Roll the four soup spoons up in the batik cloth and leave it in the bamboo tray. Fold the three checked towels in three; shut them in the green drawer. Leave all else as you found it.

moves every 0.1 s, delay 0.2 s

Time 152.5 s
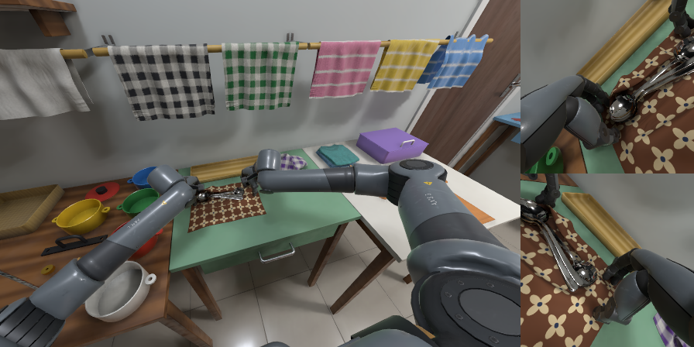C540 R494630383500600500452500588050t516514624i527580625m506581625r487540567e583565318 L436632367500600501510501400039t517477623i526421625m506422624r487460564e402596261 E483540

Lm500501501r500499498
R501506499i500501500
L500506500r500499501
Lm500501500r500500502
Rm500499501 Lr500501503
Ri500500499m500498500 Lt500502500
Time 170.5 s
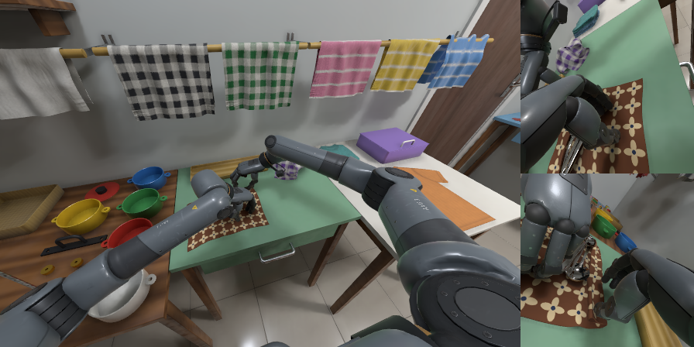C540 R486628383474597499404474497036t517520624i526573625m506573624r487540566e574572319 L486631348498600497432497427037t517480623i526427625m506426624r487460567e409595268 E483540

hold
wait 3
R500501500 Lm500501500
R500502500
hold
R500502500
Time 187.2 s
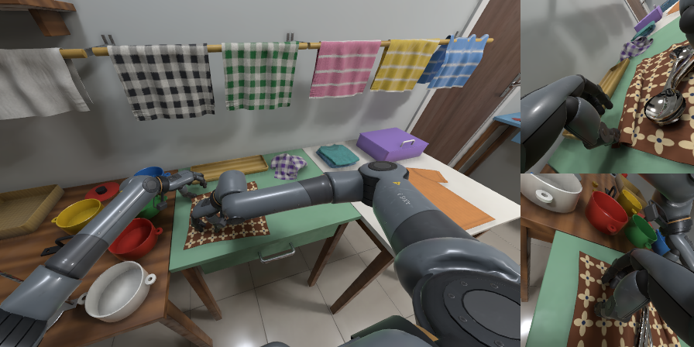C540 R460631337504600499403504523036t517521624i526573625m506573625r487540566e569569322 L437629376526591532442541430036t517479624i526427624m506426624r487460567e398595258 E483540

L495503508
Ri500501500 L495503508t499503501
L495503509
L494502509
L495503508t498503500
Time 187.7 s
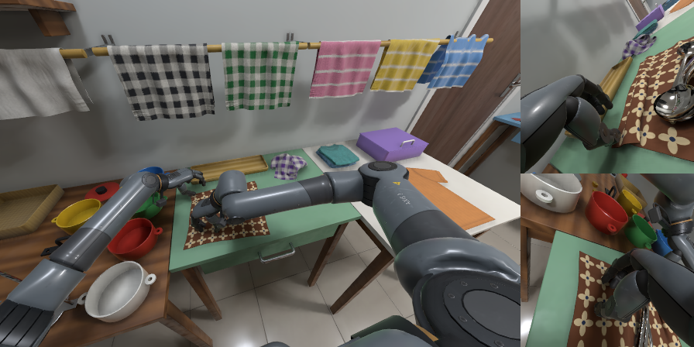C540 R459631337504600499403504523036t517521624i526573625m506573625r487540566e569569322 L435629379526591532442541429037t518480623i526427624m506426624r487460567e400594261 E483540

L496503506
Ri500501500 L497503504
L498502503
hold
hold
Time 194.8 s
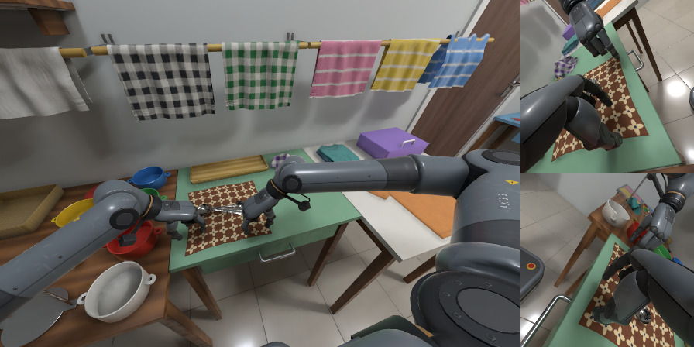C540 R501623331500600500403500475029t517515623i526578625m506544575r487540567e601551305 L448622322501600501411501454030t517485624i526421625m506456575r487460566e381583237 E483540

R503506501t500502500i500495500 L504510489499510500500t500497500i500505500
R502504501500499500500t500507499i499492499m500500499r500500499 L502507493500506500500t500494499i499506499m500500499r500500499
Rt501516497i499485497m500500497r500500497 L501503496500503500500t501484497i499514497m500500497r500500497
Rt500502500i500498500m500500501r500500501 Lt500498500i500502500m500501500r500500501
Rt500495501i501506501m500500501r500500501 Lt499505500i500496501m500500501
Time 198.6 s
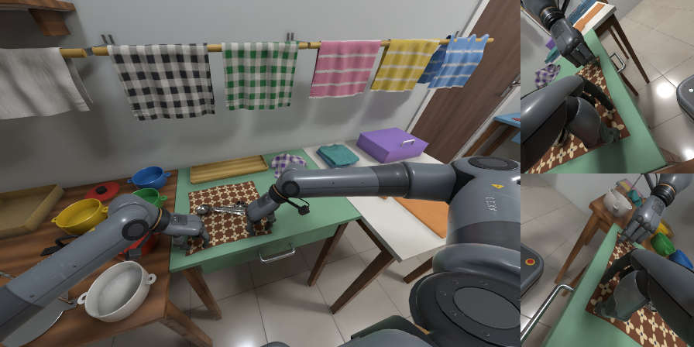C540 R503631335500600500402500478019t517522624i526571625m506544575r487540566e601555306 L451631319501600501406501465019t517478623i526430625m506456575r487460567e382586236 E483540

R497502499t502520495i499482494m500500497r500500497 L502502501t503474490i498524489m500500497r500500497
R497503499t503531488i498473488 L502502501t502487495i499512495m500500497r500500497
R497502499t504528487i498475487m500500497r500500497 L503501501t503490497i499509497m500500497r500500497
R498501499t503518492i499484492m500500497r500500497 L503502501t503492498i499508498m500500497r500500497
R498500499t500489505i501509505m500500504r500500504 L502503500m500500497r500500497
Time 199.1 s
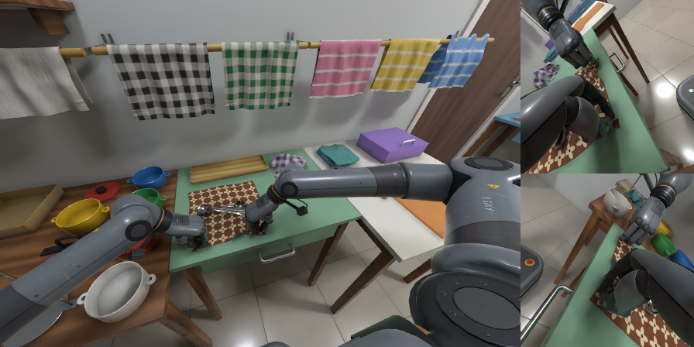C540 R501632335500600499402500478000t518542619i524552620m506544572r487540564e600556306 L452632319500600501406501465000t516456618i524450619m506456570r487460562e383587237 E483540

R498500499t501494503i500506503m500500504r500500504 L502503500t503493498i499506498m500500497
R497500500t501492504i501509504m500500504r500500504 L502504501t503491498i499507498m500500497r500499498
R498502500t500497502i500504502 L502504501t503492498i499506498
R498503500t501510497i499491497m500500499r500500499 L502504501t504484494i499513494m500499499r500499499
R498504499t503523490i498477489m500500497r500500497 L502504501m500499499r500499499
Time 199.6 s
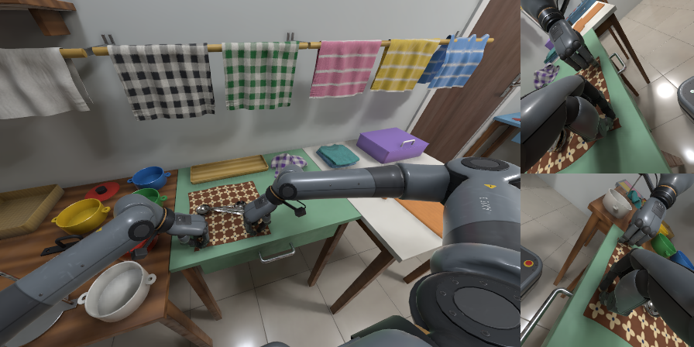C540 R500631334500600500402500478000t517538622i524557623m506544574r487540566e599556307 L453632319501600501406501465000t515458620i524450621m506456565r487459558e383587238 E483540

R497504499t505531484i498471483 L502504501t506475488i498522487r500499499
R497502499m500500497r500500497 L502503500t507474486i498524485
R498502500t506525486m500500497r500500497 L502503500t508473486i498524485r500499500
R499502500t507524486i498477485m500500497r500500497 Lt508480489i499517488
R500501500t508518490i499485490m500500497r500500497 L501502500t508482490i499514490
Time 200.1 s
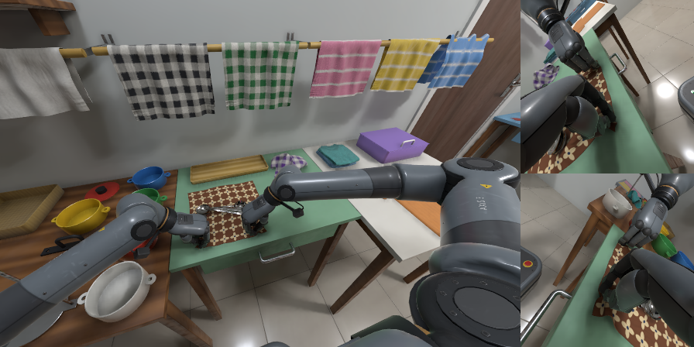C540 R499632334500600499402500478000t514547619i524550621m506544571r487540563e599557308 L454632319500600501406501465000t513449617i523459618m506455563r487458557e384588238 E483540

Ri499487492m500500497r500500497 L500500500t504514507i501484508m500502512r500503510
Rm500500497 Lt504512507i501487508
Rm500500497r500501498 Lt504512506
Rm500500497 Lt504509504i501494504
Rr500501499 Lt504507504i500495503
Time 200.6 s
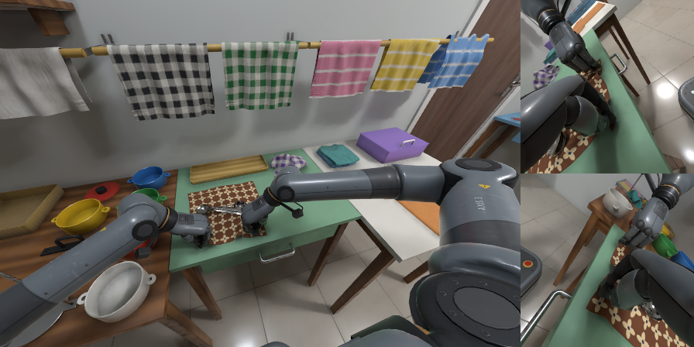C540 R498633334500600499402500478000t513554616i523541617m506546568r487540559e598557308 L455632320501600501406501465000t513449619i523456620m506457572r487460564e384588239 E483540

Ri499487491m500500498r500501499 Lt504506504i500496503
Rm500499498r500501499 Lt504504503
Rr500501499 Lt504502502
Rt504484507i501513508m500498509r500498510 Lt506491496i499509495m500500498r500499498
Rt504485507 Lt508478488i498522486m500500497r500500497
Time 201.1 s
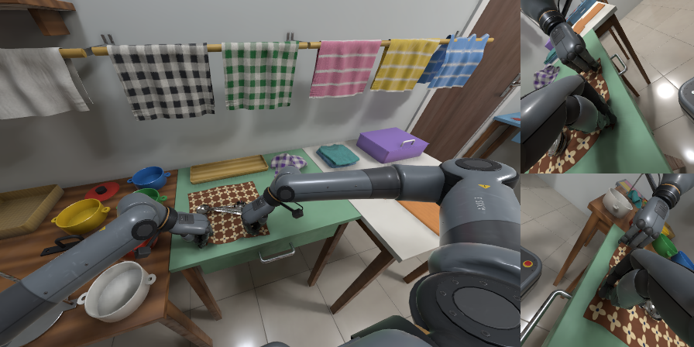C540 R498633334500600499402500478000t513555616i523541617m506546566r487542557e598557308 L455632320501600501406501465000t512451621i523456623m506456575r487460567e384588239 E483540

R500500500t504487506i501509506m500499508 Lt509472483i498527481
R500499500t504491504i500506504 L500500500t508481489i499518488m500501499
R501496500t503486504i501511504 L500495500t505498499i500500499r500500502
R501492500500503500500i502517503 L500490500500497500500t502517504i502481505m500502502r500500503
R501488500500506500500t504490503i501513503 L499487499500494500500t505514505i502484506m500501501
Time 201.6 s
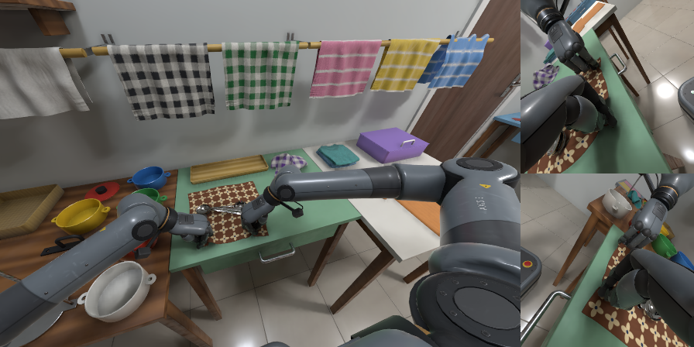C540 R498632334500600499402500478000t512548620i523544622m506544575r487540566e599557308 L455632319501600501406501465000t512446619i523463619m506454573r487460564e384588239 E483540

R502486501500509500500t503487503i501515503 L498487500500491500500t505518504i502481505m500501501
R503486502499511501500t502495501i500503501 L496487501500488500500t503513504i501487505
R505488503499513501500t501492500i500507500 L494488501500487500500t502518503i502481505
R506489503499512500500t501497500i500501500 L493489501500488500500t501514504i501485506
R505491503500509500500t501493500i501506500 L494492501500491500500t502515502i501485503
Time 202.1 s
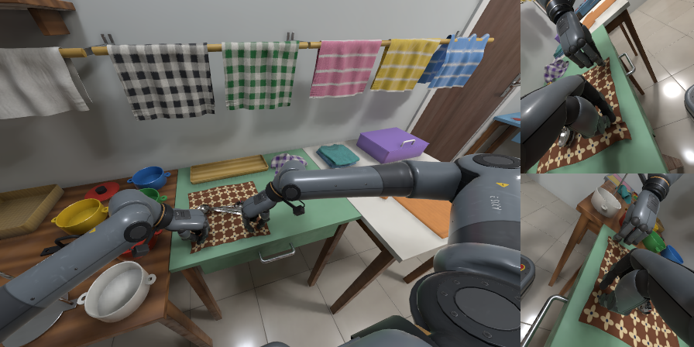C540 R499625334499600499400499491001t516535623i525559625m506544575r487540567e602553305 L454626320500600500412501453000t513453619i523455620m506456575r487460567e383586237 E483540

R503494502500506500500t501492500i501507500 L496496501500494500500t502512500i501489500
Rt500493500 L498498500t502509500
hold
Lt501502501i500499500
hold
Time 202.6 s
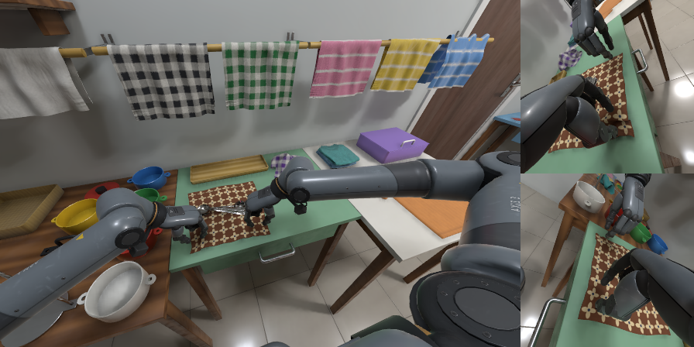C540 R501621335498600499400499506015t517525623i525568625m506544575r487540567e604550302 L451622320500600500420501440015t516475623i525432625m506456575r487460567e381585234 E483540

hold
Lt500503500i500496501m500500503
Lt500513501i501484502m500497519
Lt500525501i502474501m500477540
Lt501528499i503474498m500452544
Lt501522497i502480496m500442527
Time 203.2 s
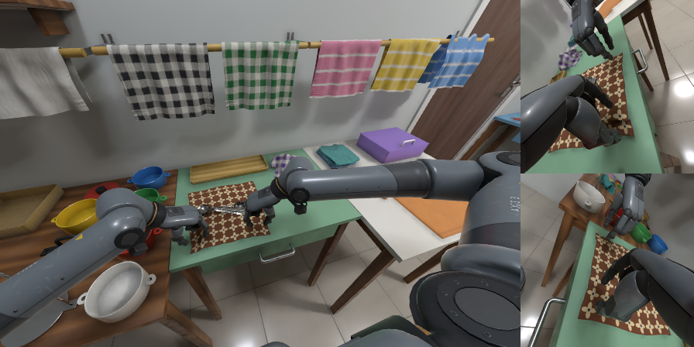C540 R501621335498600499400499506016t517523623i526569625m506544575r487540567e604550302 L451622320500600500420500440032t516485625i527419627m506456589r487460567e381585234 E483540

Lm500465508
Lm500481499
hold
hold
Rt500499501i500502501
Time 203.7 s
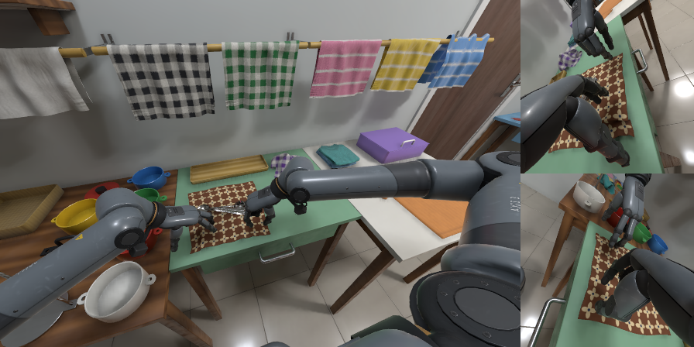C540 R501622335498600499400499506016t517523623i526569625m506544575r487540567e604550302 L451622320500600501420501440096t517512622i529394623m506395625r487460567e381585234 E483540

Rt500492502i501511502m500501511
Rt500479501i502520501m500515534
Rt500470498i503529498m500538545
Rt500473497i503526497m500557534
Rm500541515
Rm500525501
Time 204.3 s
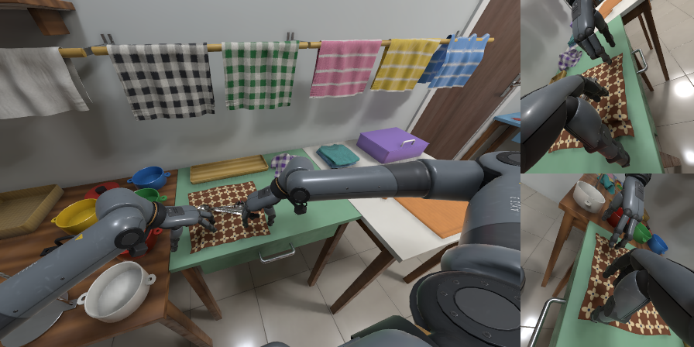C540 R501622335498600499400499506055t517503625i528591626m506559611r487540567e604550302 L451622320500600500420500440096t517512622i529394623m506393624r487460567e381585234 E483540

Rm500511499
hold
Rt500502501i500498501m500500499 Lt500499500i500501500m500502500
R501500500t500501501i500499501m500499500 L500501500500501500500
R501501500500498501500t500504501i500496501m500496500 L500501500500502499500t500496501i500502500m500503500
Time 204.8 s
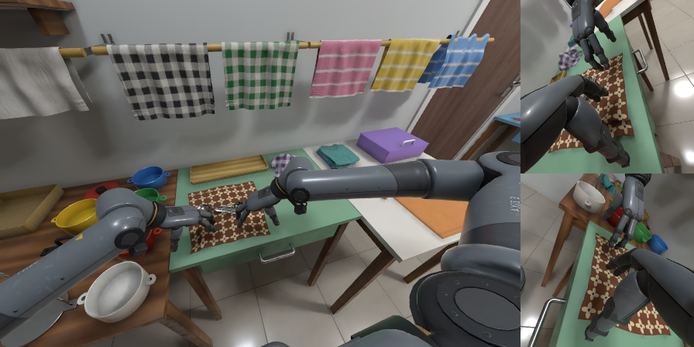C540 R501622335498600499400499506096t517487622i529606623m506606625r487540567e604550302 L451622320500600500420500440096t517512622i529394623m506393624r487460567e381585234 E483540

R500502499500496501500 L501501499500503499500i500503501m500504500
R500502498500495501500t500505501 L501502499501505500500t500495501i499506501
R501502498500495500500t500504501i500501499 L501503499501505500500t500495501i500504501m500501500
R501502499500495500500t500510502i500501500m500497501r500500499 L502502498500505499500t500490502i500505501m500503501r500500499
R501502499500495501500t500503500i500503499m500498500r500501500 L502502498500505499500t500497500i500502500m500503500r500499500
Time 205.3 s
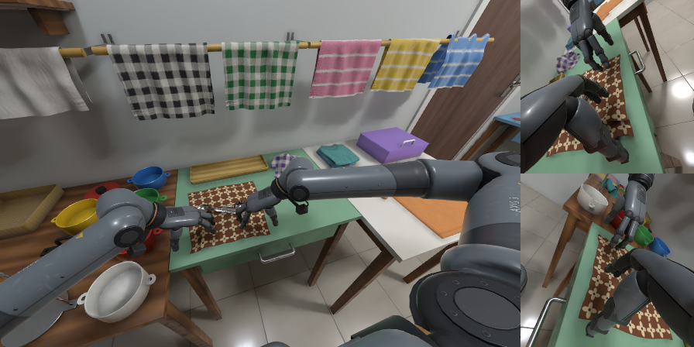C540 R501622335497600499400497501092t517492623i528598626m506602624r487540567e604551302 L451623320501600501417501444093t517508623i529399625m506398624r487460567e381585234 E483540

R501503499500495501500t500503500i500498499m500495500 L501502499500505499500t500496500i500504500m500505500
R501502498501495500500t500501499i499494498r500500501 L501502499500505499500i500503500m500504500r500500501
R500502498501495500500t500503500i500495498m500494500 L501502499500505499500t500496500i500504500m500505500
R500502499500495501500t500504500i500497498m500495500 L501502498500506500500t499496500i500504500m500505500
R501502499500495501500t500504500m500493500 L501502498500506500500t499496500i499506500m500507500
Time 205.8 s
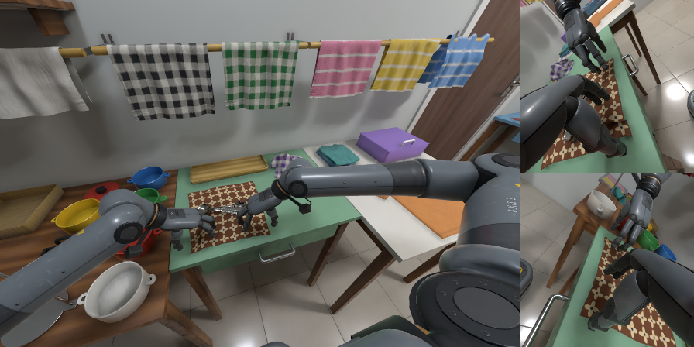C540 R502623334497600499400497491080t517499624i528593627m506597625r487541567e604551302 L452624319503600501412503453080t517500624i528405625m506403625r487459567e381585235 E483540

R502502499500495501500t500504500i500496500 L501503499501505499500t500496500i500504500
R501503498500495500500t500506500m500495500 L501503499501505499500t500496500i500504500m500505500
R501503498500495500500t500504500i500496500m500495500 L501502499500505500500t500496500i500504500m500505500
R501502499500495501500t500505500i500496500m500495500 L501502498500505500500t500494500i499506500m500505500
R501502499500495501500i500496500m500495500 L501502499500505499500t500496500i500504500m500505500
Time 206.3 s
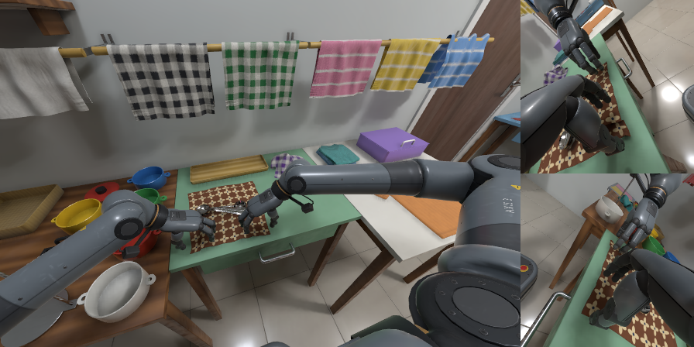C540 R502625333496600499402496482066t517505624i527587625m506589625r487540567e603553303 L453625318504600502408505462066t517494624i527412625m506411625r487460567e382586235 E483540

R500502498500495501500t500505500i499494500m500495500 L501502499500505499500t500495500i500505500m500505500
R500502499500494500500t500508500m500495500 L501502499500505499500i500504500m500505500
R501502499500495500500t500505500i500495500m500495500 L502502498500505499500t500494500i500505500m500505500
R501502499500496501500t500503500i500495500m500495500e498498502 L501502499500505500500t500496500i500505500m500505500
R501502498500496501500t500503500i499495500m500495500 L501502499500504500500t500497500i499506500m500505500
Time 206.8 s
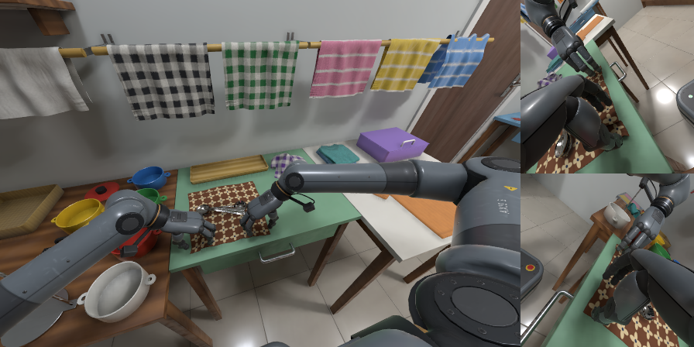C540 R503626333495600498404494472051t517513624i527580625m506581625r487540567e602554304 L453627318505600501404506471052t517488624i527420625m506419625r487460567e382586237 E483540

R501501499500496500500t500504500i499495500m500495500 L501501499500503500500t500496500i499506500m500505500
Rt499504500m500496500 L500501499500502500500t500496500m500504500
Rt500502500m500499500 Lt500496500
Rt500507499i500495499m500496499r500500498 Lt500494499i500503499m500503499r500500499
Rt500502500i500499500m500499500r500500499 Lt500498500i500500499m500501500
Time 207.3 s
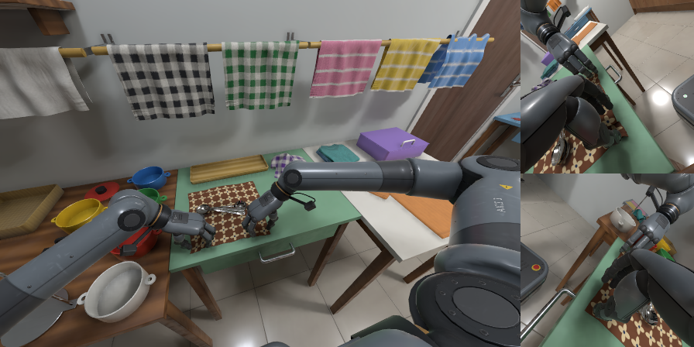C540 R503627332494600498406494465038t517519624i526573625m506573625r487540567e602554305 L454627317506600501403506478037t517481624i526428625m506427625r487460567e383586238 E483540

Ri500501500 Li500499500m500499500
Rr500500501 Lm500499500
Rm500501500
Lr500500501
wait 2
R499501501 L501501501
R499502501 L502502502
R499503501 L503503502
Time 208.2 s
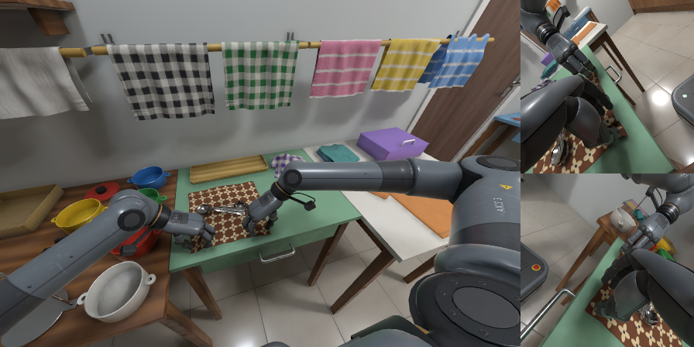C540 R503627332494600498406494465034t517522624i526572625m506572625r487540567e602554305 L454627317506600501403506478034t517478624i526428625m506428624r487460567e383586238 E483540

R499505501 L503504502
R500506500 L502505502
R500506500 L501506501
R500505500 L500505500
R500503500
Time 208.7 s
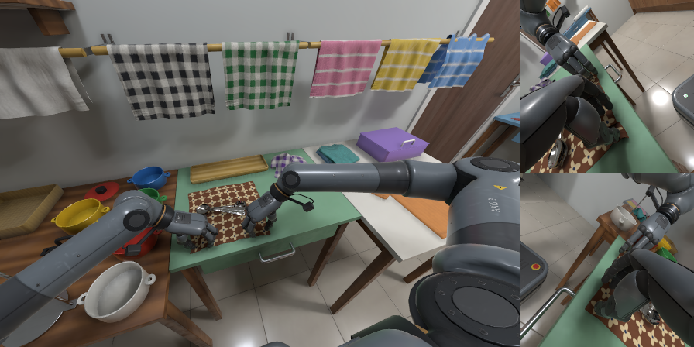C540 R503629333494600498406494465034t517522624i526572625m506572625r487540567e601556305 L455629318506600501403506478034t517478624i526428625m506428624r487460567e384587239 E483540

hold
R500501500
hold
hold
L500502500
R500502500t500500499
R500503500 L500503500
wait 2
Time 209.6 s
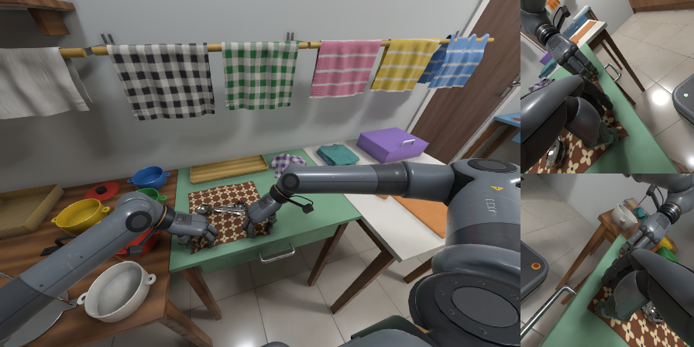C540 R503630333494600498406494465034t517522624i526572625m506572625r487540567e601556306 L455631318506600501403506478034t517478624i526428625m506428624r487460567e384588239 E483540

R499503500 L500504500
Rt500500501
L500503500500500499500
hold
R500504500t501500501 Lt500501499
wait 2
Lt501500500
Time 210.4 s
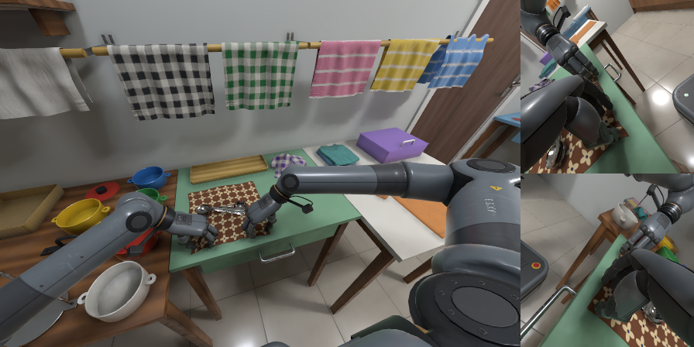C540 R503631333495600498406495465034t517521624i526572625m506572625r487540567e600556306 L455631318506600502403506478034t517478623i526428625m506428624r487460567e384588239 E483540

Rt500503500i500499500m500499500 L500503501
R498504499t500508498i500496499m500497499r500500499 L502504501t501493500i500504499m500503499r500500499
R497504499t501517496i499492499m500493498r500500497 L503504501t502481496i499511497m500509497r500500497
R496503499t503526492i499487497m500488496 L503504501t503469490i499517496m500515495
R497502499t503522492i499489497m500489496r500500497 L503503501t503469488i499517496m500516495r500500497
R497501499t503524489i499486495m500486495r500500497 L503501501i499512496m500512496r500500497
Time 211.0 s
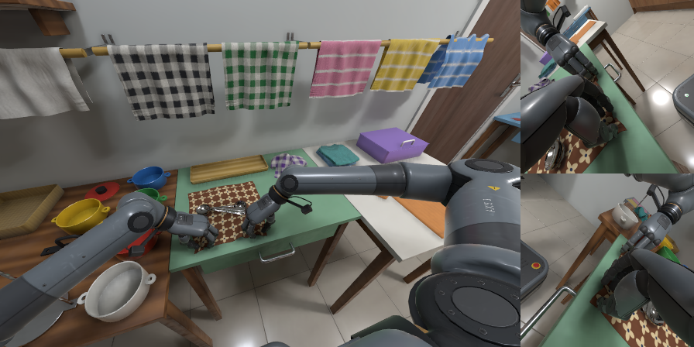C540 R502631333495600498406494465016t517534621i525566624m506567623r487540565e600557306 L456631319506600501403506478015t518466621i525436623m506435622r487460565e384588239 E483540

R498500499t501513494i499491497m500491497r500500497 L503501500t502487495i499511497m500508498r500500497
R499501500t501508497i499492498m500495499r500500497 L501502500t501491497i499510497m500506499r500500497
R499503500t500504499i499494499m500498500r500500497 L500503500t500496500i499508499m500504500r500500497
R500504500t500499502i500495500m500499501 Lt500500501i499506499m500502500
R500505501t499496503i500498500m500501502r500501498 L500504500t499503502i500504499m500501500r500499497
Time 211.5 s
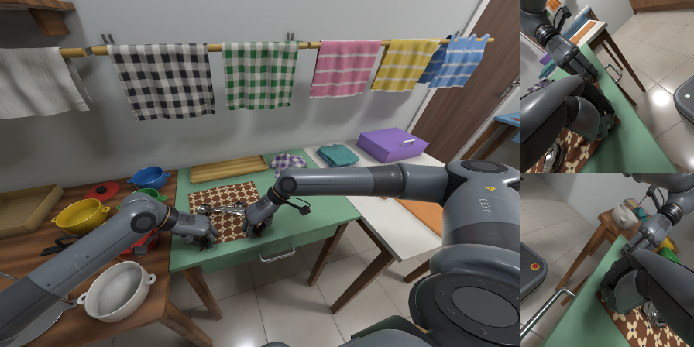C540 R501632332494600498406494465000t519547617i525560623m506557621r487540560e600558307 L457632319506600502403507478000t519454618i525441623m506444621r487460560e385589240 E483540

R500505501t499495503i500499500r500501498 Lt499504503i500503500m500500501
Rt499495502m500501501 Lt499506503i500502500m500499501
Rt499494503i500501501m500502501r500501500 Lt499506502i500501500m500499501r500499500
Rt499493503r500501502 Lr500499502
Rt499492503i500502501m500502501r500500503 Lt500506502r500500503
Rr500499503 Li500500501m500499501r500501503
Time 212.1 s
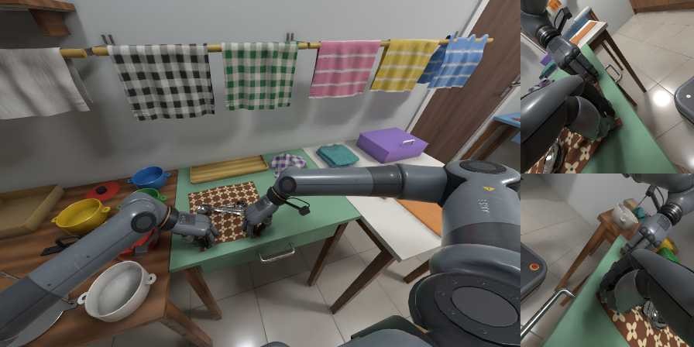C540 R500632332494600498406493465000t518544620i525559623m506558623r487542557e599558307 L457632319507600502403507478000t518458621i524443624m506443623r487458557e385589240 E483540

Ri500501501r500499503 Lr500501503
R501504501t500502499i500496499m500496499 L499504500t500496500i500504499m500504499
Rt502514494i499490497m500490496 L499504500t502483493i499511495m500511495
R501503501t504526486i499483493m500485493r500501498 L499503500t504472485i499517492m500516492r500499498
Rm500487493 Lt504473485i499518492
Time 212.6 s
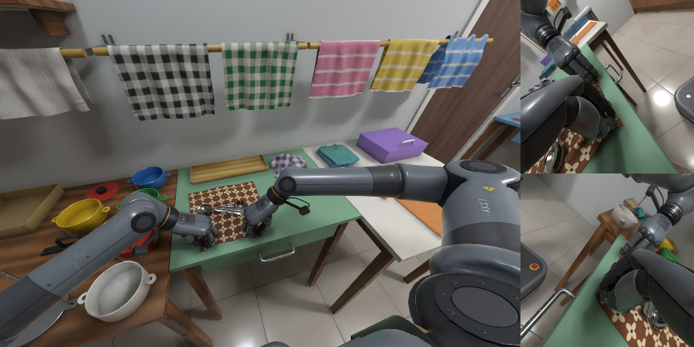C540 R500632332494600498406494465000t518544620i525559624m506558623r487541562e599558307 L457631319507600502403507478000t517459621i524444624m506443624r487459562e385589241 E483540

Rt504525486i499483493r500500497 L499502500r500500497
Rm500487493r500501497 Lt505473485m500514492r500499497
R501502500t504525486 Li498519492
Ri499482493r500501498 Lm500515492r500499498
hold
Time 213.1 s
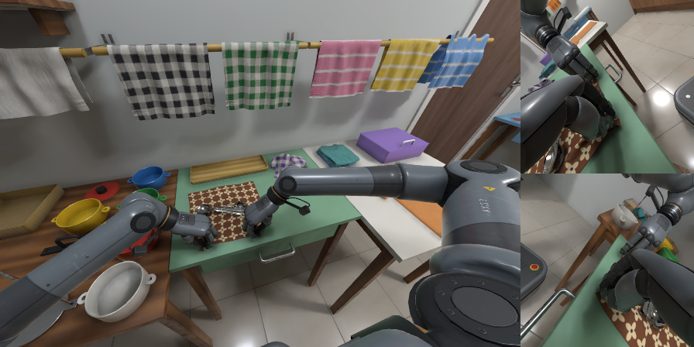C540 R500632332494600498406493465000t518546620i524558624m506555622r487542558e599558307 L457631319507600502403507478000t517456620i524444624m506446623r487458558e385589240 E483540

R501503501m500486493 L499503500t505472485
Rt504526485 Li498519491
Ri499482492
Lm500515492
hold
Lt505472484
R501502501 L499502501
R501500501 L498500501
R502497502 L498497501
R502492503 L497492501
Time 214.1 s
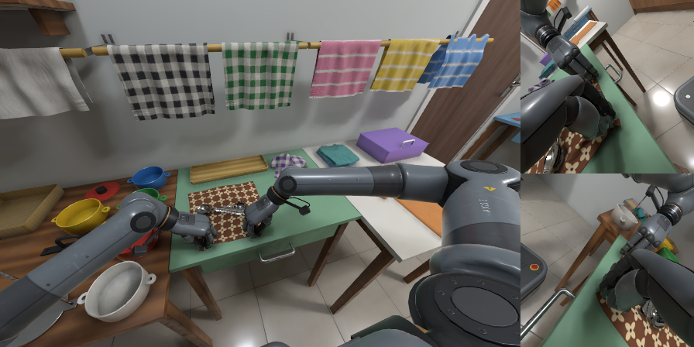C540 R500631332494600498406494465000t518546620i524557624m506555623r486543556e599558307 L457631319507600502403507478000t516456621i524445624m506447623r486457556e385589240 E483540

R502488503 L497488502
R501488503 L497487502
R501489504 L496488503m500516491
R501489505m500485492 L496489504
R501490505 L496490503
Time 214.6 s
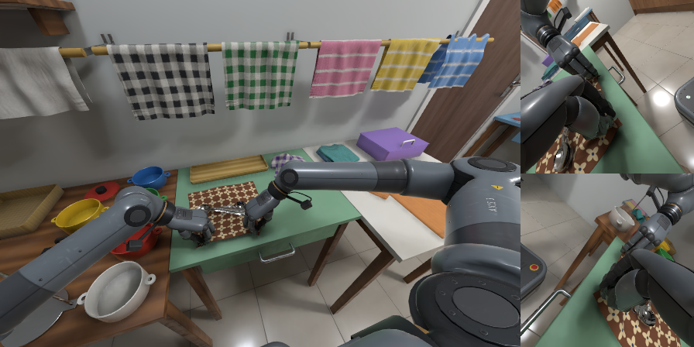C540 R501626333494600498406494465000t518547620i524557624m506555623r486543556e600556306 L456626320507600502403507478000t516456621i524445624m506446623r486457556e384587241 E483540

R501492504i498481492 L497492502i498519491
R502495503 L497495502
hold
Rt504526485
hold
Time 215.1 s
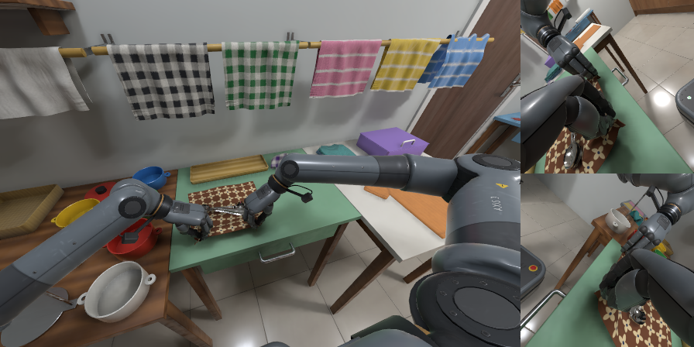C540 R501622335494600498407493465000t518547620i524557624m506555623r486543556e600554306 L455622321507600502403507478000t516456621i524445624m506446624r486457556e384586242 E483540

Lt506472484
Rt504526485
hold
Rm500484492
hold
Ri498480491
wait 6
R500498501501502500500 L498498501500498501500
R499495503501504499500t504526485 L499495502500495501500t506471484i498519491
R498492504500507499500 L499492504500493501500
R497491505500509499500 L499490506500491501500
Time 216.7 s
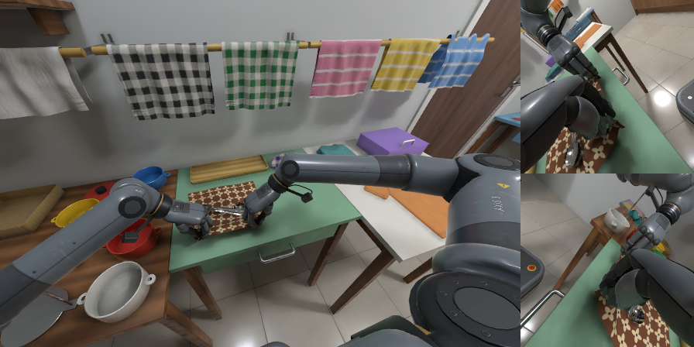C540 R501621335493600499406493467000t518548620i524558625m506555624r486543556e600554306 L455622322506600502403506476000t516456621i524445624m506446624r486457556e384585242 E483540

R497490507500510499500 L499489507500490501500i498520491
R497490507500510499500i498479491 L499489507500490500500
R497489507500510500500 L498489508500490500500m500517491
R497489507500510500500 L497489508500490501500
R497490508500510499500 L497489508500490501500m500517490
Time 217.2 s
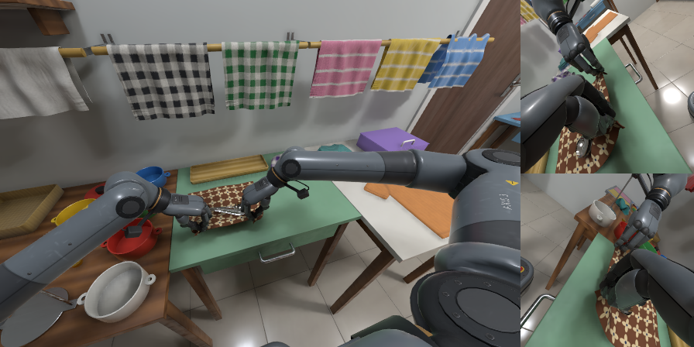C540 R499616339495600499402495483000t518548620i524558625m506555624r486543556e601551306 L455616325505600502408506461000t516456621i524446625m506446624r486457556e383584243 E483540

R498490508500510499500m500483491 L497490509500490501500t506470484i498520491
R498490509500510499500 L497490509500489500500
R498491509500510499500 L497490509500489500500t506470483
R498491509500510499500e498493501 L497490509500490501500i498521490m500518489
R498491510500510500500 L496491509500491501500t507469482
